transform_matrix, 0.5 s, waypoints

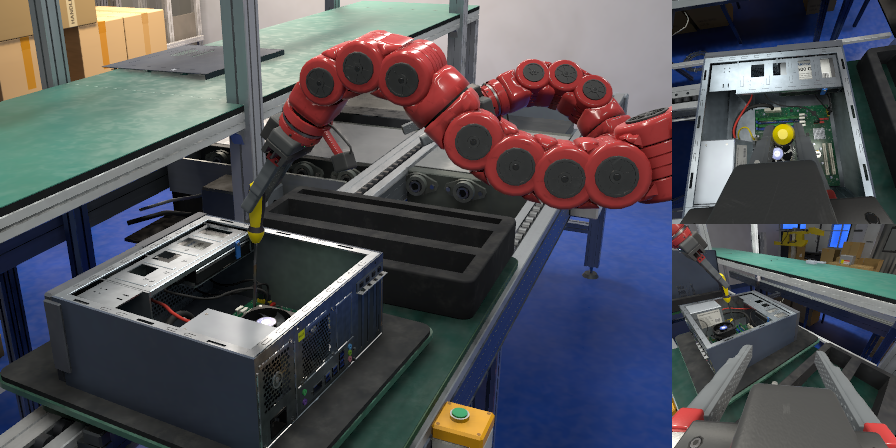R 703 -182 1126, 70 64 -32, 67 -74 -4, 80. L 811 206 1115, 56 -2 -83, -4 -100 -1, 23. Camera 237 1121 1518, 40 -83 -38, -90 -43 -1
right matrix: 0.262 0.668 0.697 0.703 0.185 -0.743 0.643 -0.182 0.947 -0.039 -0.318 1.126; gripper: 0.080
left matrix: 0.829 -0.045 0.557 0.811 -0.042 -0.999 -0.018 0.206 0.557 -0.008 -0.830 1.115; gripper: 0.023

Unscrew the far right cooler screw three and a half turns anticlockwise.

right matrix: 0.260 0.668 0.697 0.703 0.186 -0.743 0.643 -0.182 0.947 -0.038 -0.318 1.127
left matrix: 0.896 -0.047 0.441 0.805 -0.046 -0.999 -0.014 0.207 0.441 -0.007 -0.898 1.116; gripper: 0.000
